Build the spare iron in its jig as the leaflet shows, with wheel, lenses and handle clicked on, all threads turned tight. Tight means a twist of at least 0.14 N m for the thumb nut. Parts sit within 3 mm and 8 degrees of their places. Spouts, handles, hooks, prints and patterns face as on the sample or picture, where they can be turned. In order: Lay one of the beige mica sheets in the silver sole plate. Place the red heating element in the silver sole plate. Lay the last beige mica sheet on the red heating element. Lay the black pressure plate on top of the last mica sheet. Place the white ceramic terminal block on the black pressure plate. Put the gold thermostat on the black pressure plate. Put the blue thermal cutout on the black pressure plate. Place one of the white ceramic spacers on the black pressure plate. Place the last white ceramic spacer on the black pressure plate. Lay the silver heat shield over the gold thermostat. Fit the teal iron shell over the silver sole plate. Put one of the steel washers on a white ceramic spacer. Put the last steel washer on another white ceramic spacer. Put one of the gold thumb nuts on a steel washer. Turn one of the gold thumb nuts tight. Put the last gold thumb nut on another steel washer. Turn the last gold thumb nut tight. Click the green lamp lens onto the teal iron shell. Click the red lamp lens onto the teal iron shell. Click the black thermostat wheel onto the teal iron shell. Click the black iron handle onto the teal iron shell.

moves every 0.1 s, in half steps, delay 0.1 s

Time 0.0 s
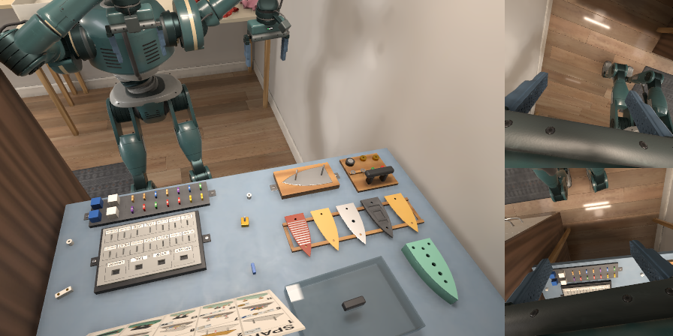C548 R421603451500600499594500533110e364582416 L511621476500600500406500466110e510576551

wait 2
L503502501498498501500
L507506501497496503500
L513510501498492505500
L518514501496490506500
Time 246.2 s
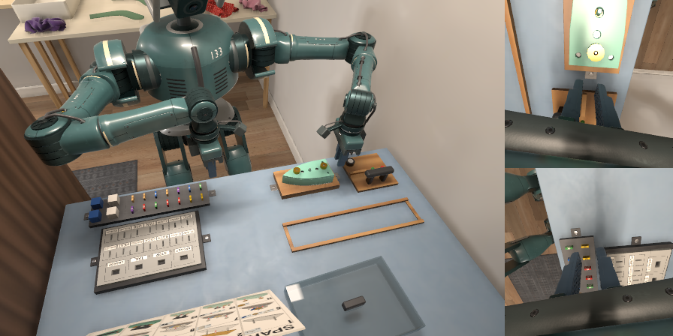C548 R472649383500600500535500406023e400601362 L570667408500600501485499599019e585611482

L562510511502464499500
L562512511500464500500
L562512511499462498500
L562510511499462498500
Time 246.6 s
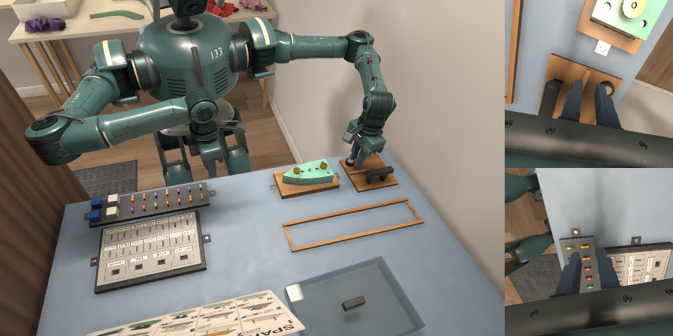C548 R472649383500600500535500406023e400601362 L586670411500600501454499589019e585612485

L562510511500464500500
L555510510500468500500
L541508508500476500500
L524504505502486499500
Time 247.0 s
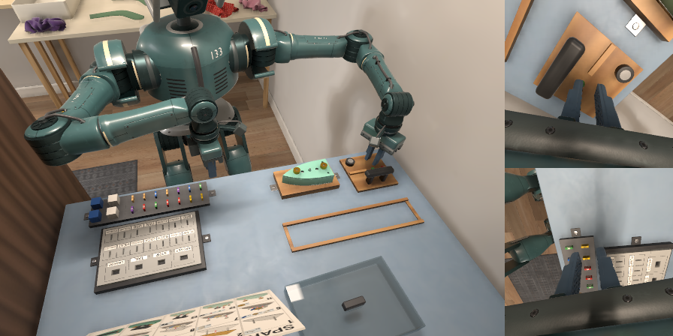C548 R472649383500600500535500406023e400601362 L597672413500600501435499576019e584612486

L510502502
hold
hold
L502514499497500499500
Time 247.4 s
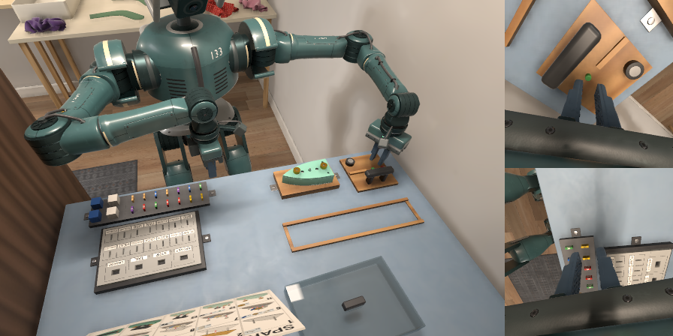C548 R472649383500600500535500406023e400601362 L599672413500600502432499573019e584613486

L503530501
L503540501
L503540501499500498500
L500532500
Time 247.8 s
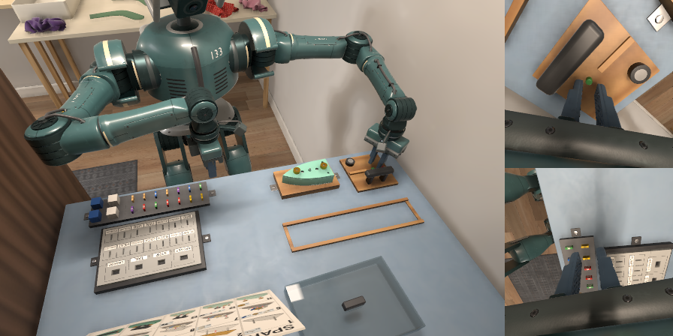C548 R472649383500600500535500406023e400601362 L600680414501600501432500573019e584614486

L500520500e502494499
L500510500e500496496
hold
hold
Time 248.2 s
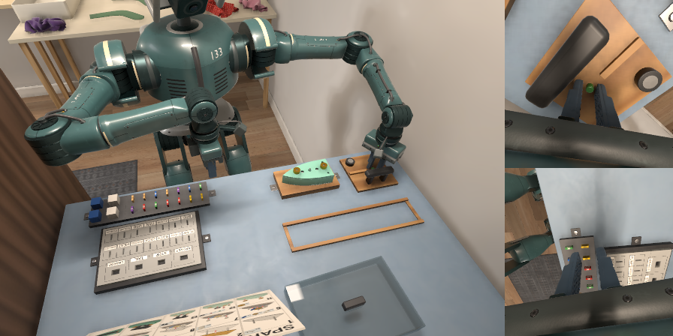C548 R472649383500600500535500406023e400601362 L599683414501600500432500573019e584614486

L500500500498500501482
hold
hold
hold
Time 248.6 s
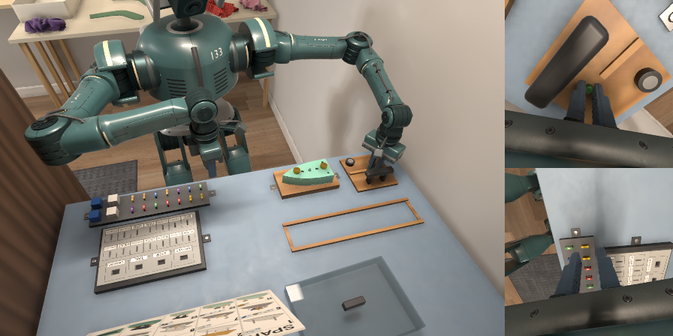C548 R472649383500600500535500406023e400601362 L599683414501600500432501573010e584614486

hold
hold
L498478501500496500500
L493458499500492500500
L471448500502482499500
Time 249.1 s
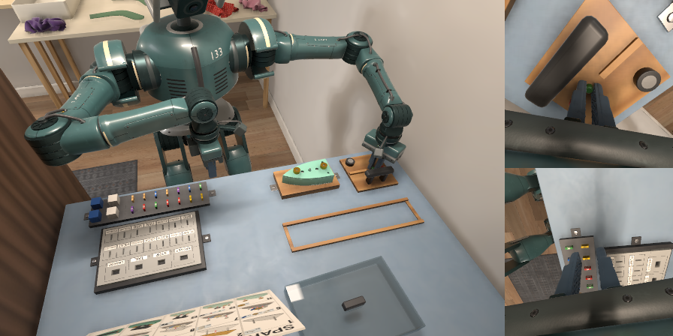C548 R472649383499600500535500406023e400601362 L599679414501600500431501572010e584613487

L447450500502472499500
L431456498500466500500
L422466498501466502500
L420470497501466502500
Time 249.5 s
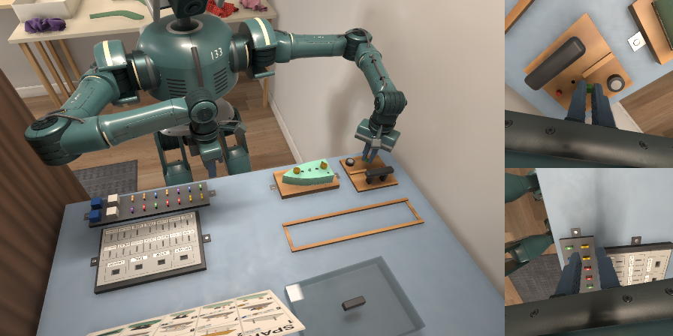C548 R472649383500600500535500406023e400601362 L587669413502600500417501555010e584612488

L419474495501464502500
L417474496501464502500
Re500502500 L418476498501464502500e502490479
L420488497501466502500
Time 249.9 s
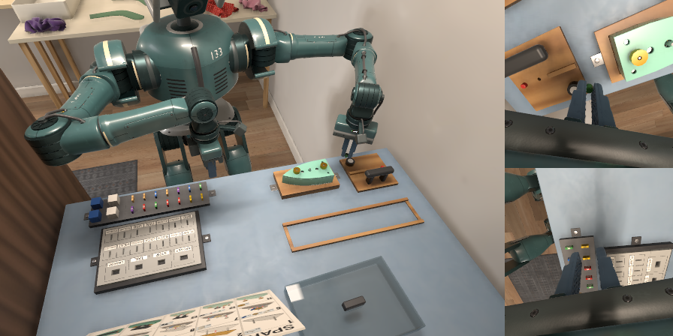C548 R472649383500600500535500406023e400601362 L566662412501600500404501528010e585610485

L427502498500468500500
L453522499500476500500
L482532499501488502500
L497524499501496502500
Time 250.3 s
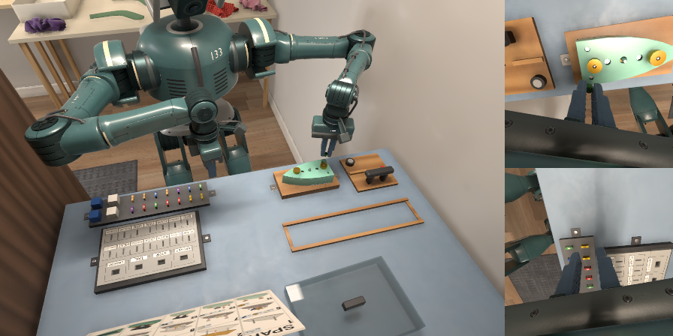C548 R472649383500600500535500406023e400601362 L556665412501600500401501511010e585611480

hold
hold
L500500500
L500502500
L500510500
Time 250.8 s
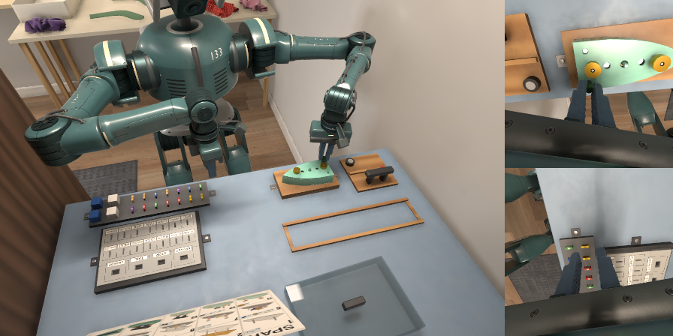C548 R472649383500600500535500406023e400601362 L556667411501600501401501510010e585611480

L500516500
L500518500
L500514500
L500508500
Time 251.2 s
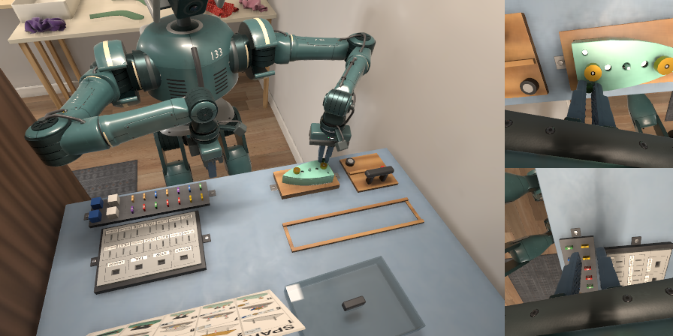C548 R472649383500600500535500406023e400601362 L556671412501600501401501510010e585612480

L499504498498500501500
hold
hold
L500506500
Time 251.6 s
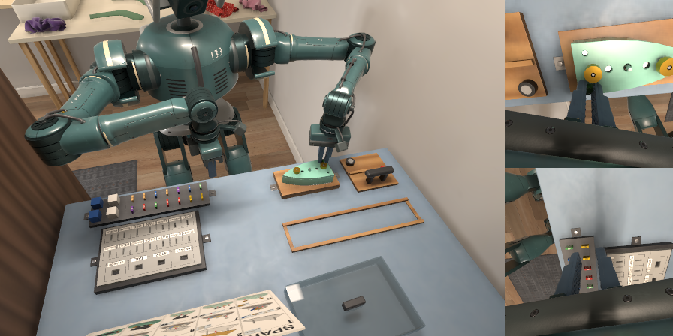C548 R472649383500600500535500406023e400601362 L556671412501600500401501510010e585612481

L499510498
L499512498
L499516498
L499520498
L499522498
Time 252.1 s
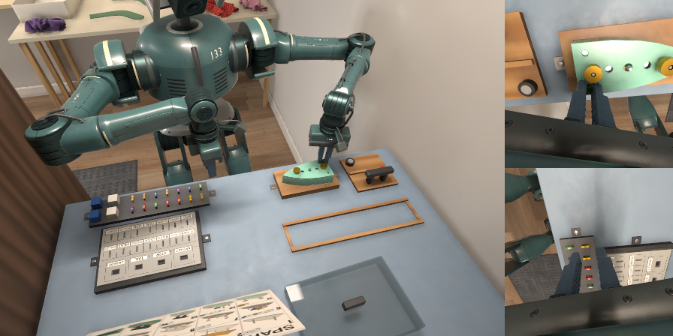C548 R472649383500600499535500406023e400601362 L556671412501600500401501510010e585612481

L499526498
L499528498
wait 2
L499524498
L499518498
L499512498
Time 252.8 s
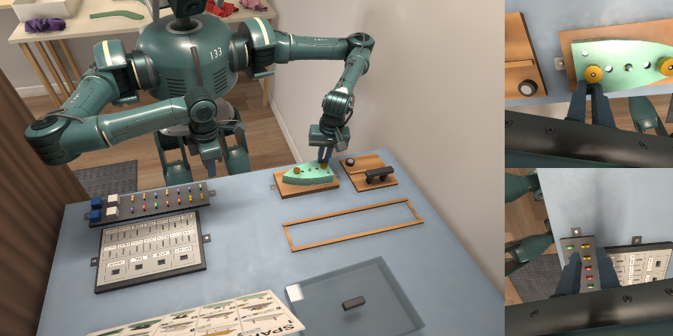C548 R471649383500600499535500406023e400602362 L556671412501600500401501510010e585613481

L499508498
L499506498
L499506498500500500500
hold
hold
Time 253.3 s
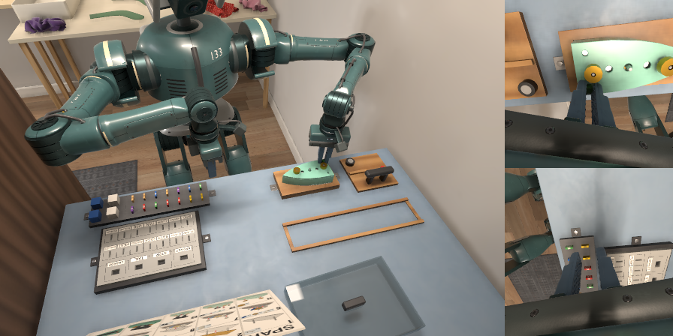C548 R472649383500600499535500406023e400601362 L556671412501600500401501510010e585613480

L499502498
L500498500
hold
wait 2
L500496500500500500510
